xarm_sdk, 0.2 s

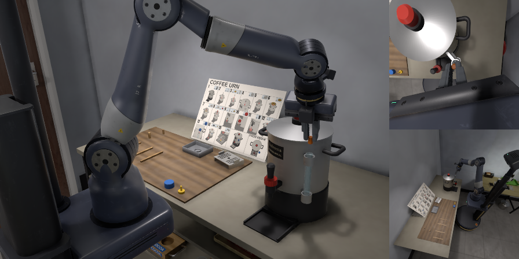R 449 -319 1091, 33 10 -94, 27 -96 0, 11. Base. Camera -324 -720 1460, 63 68 -38, 72 -70 -6
arm.set_servo_cartesian([448.7, -319.4, 1090.6, -179.7, -20.0, 15.7])
arm.set_gripper_position(83)
base.move(0.0, 0.0, 0.0)

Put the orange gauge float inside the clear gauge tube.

arm.set_servo_cartesian([449.9, -318.2, 1083.5, -179.9, -19.6, 15.7])
arm.set_gripper_position(64)
base.move(0.0, 0.1, 0.0)
